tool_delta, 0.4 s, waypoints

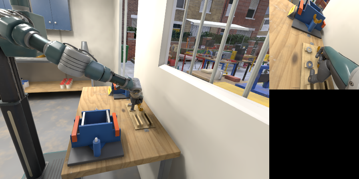R 21 445 770, -1 100 0, 20 0 98, 29, tips 16 17 107, 16 77 107, 6 44 75, -10 40 66, -21 39 59. Base. Camera 478, 2 38 93, 100 -6 0

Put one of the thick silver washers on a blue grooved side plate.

R504500520500500500492t501506499i501494500m500500499r500500500l500500500 B500500500
